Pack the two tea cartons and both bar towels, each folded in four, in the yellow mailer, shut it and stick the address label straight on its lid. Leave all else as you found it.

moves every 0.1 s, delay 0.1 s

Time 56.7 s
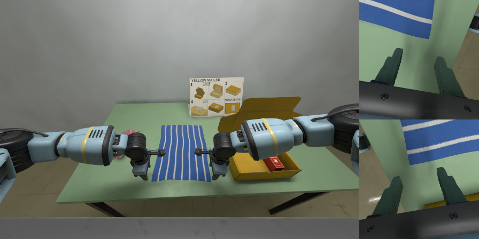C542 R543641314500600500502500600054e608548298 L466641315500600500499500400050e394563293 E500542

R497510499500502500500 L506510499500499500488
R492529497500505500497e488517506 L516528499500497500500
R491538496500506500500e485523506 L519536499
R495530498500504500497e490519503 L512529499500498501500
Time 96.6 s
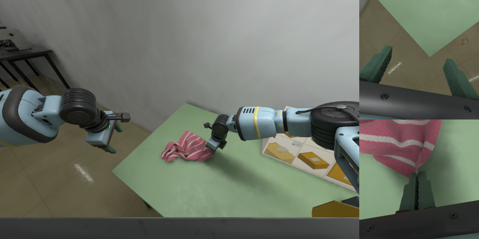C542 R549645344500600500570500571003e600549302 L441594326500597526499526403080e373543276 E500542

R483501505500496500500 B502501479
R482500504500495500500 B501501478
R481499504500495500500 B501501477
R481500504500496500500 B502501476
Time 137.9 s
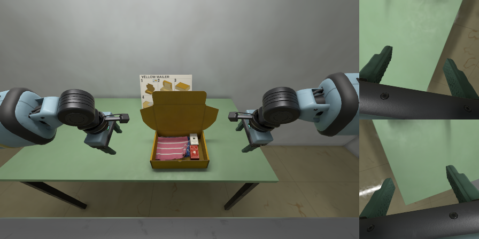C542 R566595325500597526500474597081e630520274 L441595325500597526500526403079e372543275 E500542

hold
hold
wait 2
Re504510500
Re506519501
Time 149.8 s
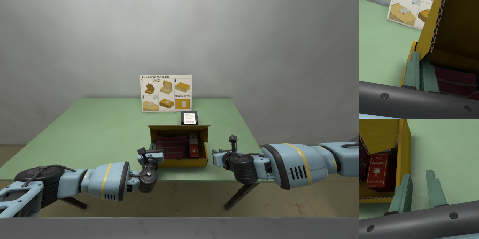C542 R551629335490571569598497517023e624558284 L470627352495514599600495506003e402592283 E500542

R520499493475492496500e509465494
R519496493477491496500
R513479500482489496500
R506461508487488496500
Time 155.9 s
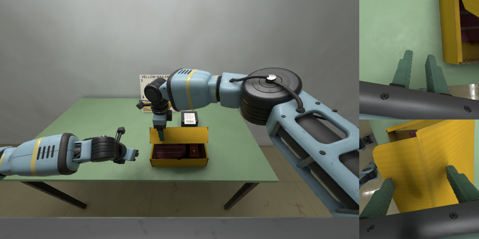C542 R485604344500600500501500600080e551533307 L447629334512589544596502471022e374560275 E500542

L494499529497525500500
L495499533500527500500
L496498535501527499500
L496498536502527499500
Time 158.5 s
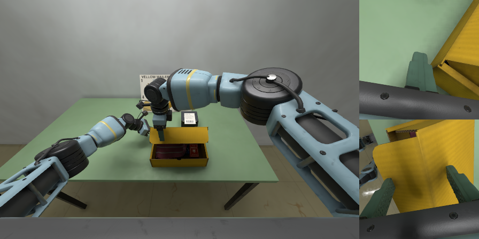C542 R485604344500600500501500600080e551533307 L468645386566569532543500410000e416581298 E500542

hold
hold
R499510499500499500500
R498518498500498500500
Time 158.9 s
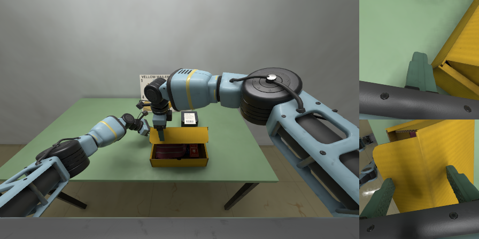C542 R485604344500600500501500600080e551533307 L468645386566569532543500410000e417581298 E500542

R498521498503498500500
R498518499507499500496
R499517500511499500500e502494500
R500515501515499500497
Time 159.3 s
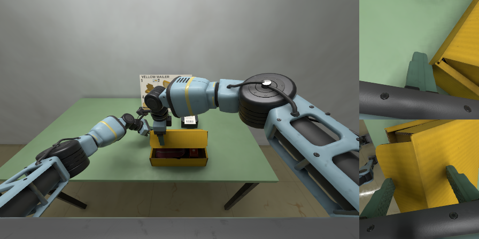C542 R484610343500600503499497600080e551536307 L468645386566569532543500410000e417581298 E500542

R500512502518500500500
R500511502518500500496
R500511502518500500500
R500511502518500501497e494496498
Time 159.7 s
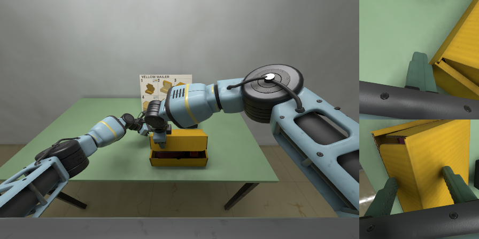C542 R484617343500596528498472596071e551531307 L468645386565569532543500410000e417581298 E500542

R500513501518500501500e496505500
R500515499518500500497e496514501
R500516497516500500500e497520502
R500515498514500501500e498523502
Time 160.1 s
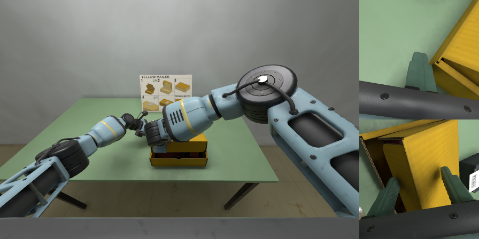C542 R484622342499586551498449586065e548532306 L468645386566569532544500410000e417581298 E500542

R500515498512500501500e500526502
R500513498511500500500e500526501
R500509499507500500497e500517501
hold
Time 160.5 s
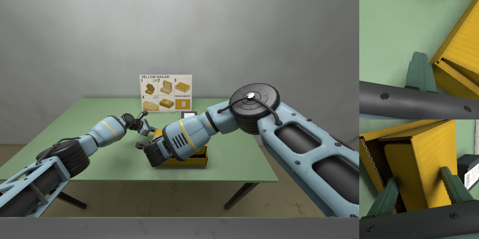C542 R484628341499575566499434575065e548543307 L468645387566569532543500410000e417581298 E500542

hold
hold
R501501497491500499503
R501501493482500499506
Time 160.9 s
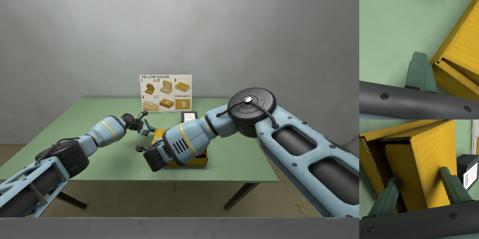C542 R484629340498574568499432574063e548544307 L468645386566569532543500410000e417581298 E500542

R501501492478500500500
R500501491477500500504
R500502490478500499500
R500504490479500499506
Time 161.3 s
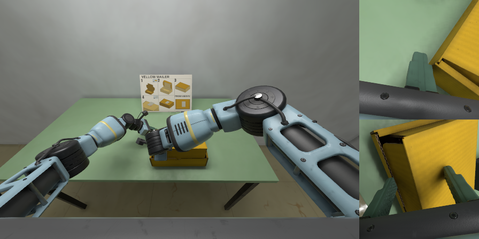C542 R484629337499590543498457590074e553543308 L468645386566569532543500410000e417581298 E500542

R500506491480500500500
R501509492481500500500
R501513493484500499500
R500516495487500499500
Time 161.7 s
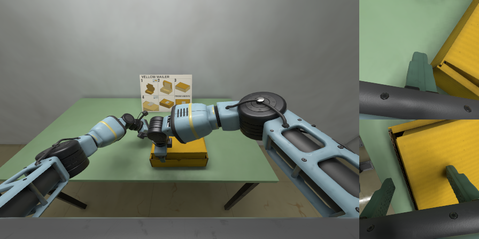C542 R484631333499599515498485599080e554548308 L468645386566569532543500410000e417581298 E500542

R500516497491500499500e493513497
R500514499494500500500e494509498
R500508499e497506499
hold
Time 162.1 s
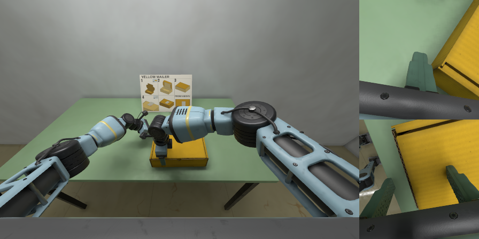C542 R484637332500600501498499600080e552554308 L468645387566569532543500410000e417581298 E500542

hold
R501481500 L486486504e491489502
R503463501500500500510 L472473506500500500540
R514462506500500501500 L464468503500502502540
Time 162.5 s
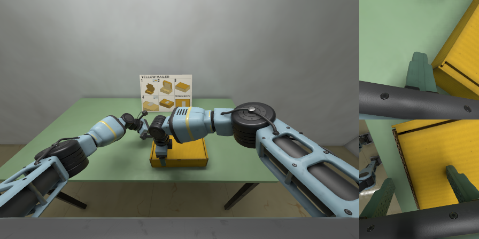C542 R484635332500600500498500600080e553553308 L466643387566569531543500410000e415580298 E500542

R527477508499500503500 L463476493498504505540
R543490515499500504500e546491503 L460482482497507510540
R553499520500500505500e553496499 L457488469496511514540
R558504520500500506500e556502495 L455492462495513516540
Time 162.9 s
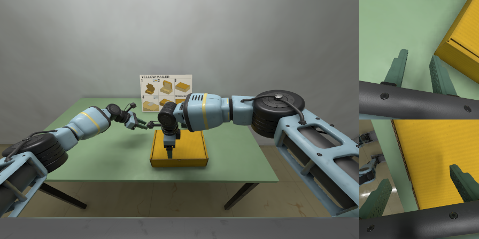C542 R495623336496600500498500600090e566546309 L450632385561574527538502407042e403571296 E500542

R558504520500500506500e554504491 L454491461496513517533
R558505520500500505500e550505489 L454493460495513518500
R558505520500500505500e546506487 L453493460495513518500
R558505521499500506500e542507485 L453492461495513517500
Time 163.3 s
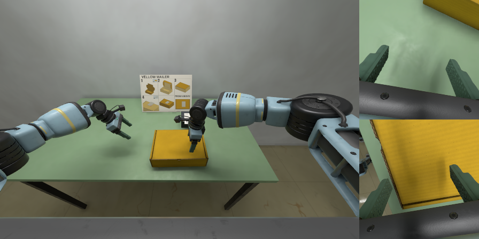C542 R521625345487599500498500600090e590547306 L429628368544589512519503402090e387562288 E500542

R559504521500500506500e537507483 L456491464495512516500
R559505520500500505500e532508483 L473496478497508510500
R554504519500500505500e525508486 L491498493499504504500
R534504512 L500502499499501501500
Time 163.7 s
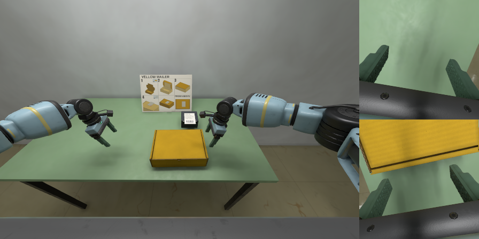C542 R543627353480598500498500600090e607550299 L413625355525597502504501400090e378555281 E500542

L501500501
hold
L499500500
hold
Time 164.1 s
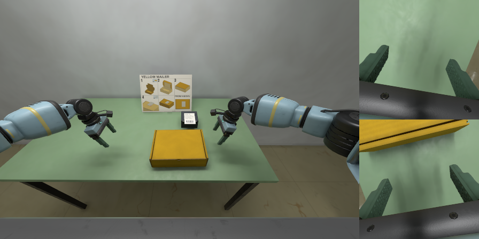C542 R555627357476597500498500600090e610551296 L412625354524597501502500400090e378555281 E500542

hold
R500501501
L501500500
hold
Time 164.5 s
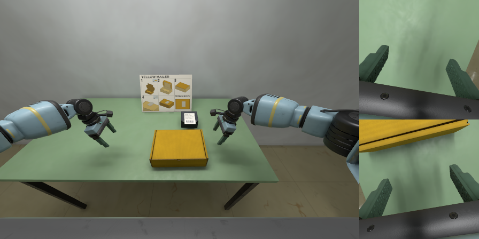C542 R555627357476597500498500600090e610551297 L412625354524597501502500400090e378555281 E500542

hold
hold
R493519500
R486538499500501500500
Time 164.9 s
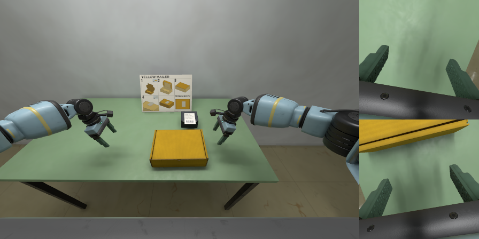C542 R555628357476597500498500600090e610552297 L412625354524597501502500400090e378555281 E500542

R483546497
R484541498e482520505
R483530498
R482517499
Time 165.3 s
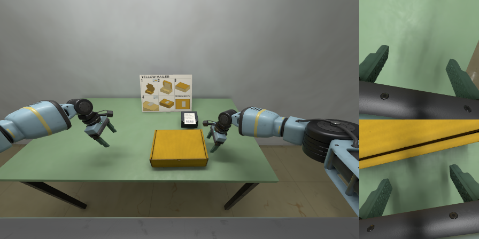C542 R547647356476597499499500600090e603561299 L412625354524597501502500400090e378555281 E500542

R479508499
R476502499
R471499500
R467499500
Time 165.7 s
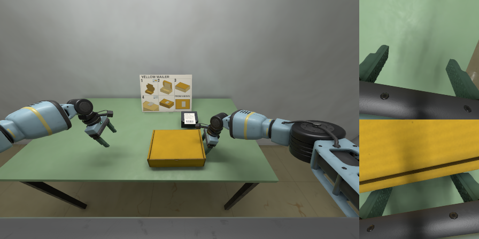C542 R539650356476597500499500600090e596564301 L412625354524597501502500400090e378555281 E500542

R465500499e476500508
R465501499e475500507
R465500500e474502506
R466500500e474503505
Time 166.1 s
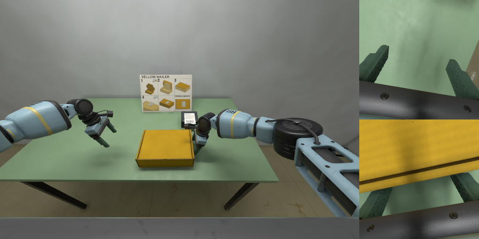C542 R523650356476597500499500600090e586565304 L412625354524597501502500400090e378555281 E500542

R467500499e474502503
R469500499e474502502
R473499500
R482500500500500500497
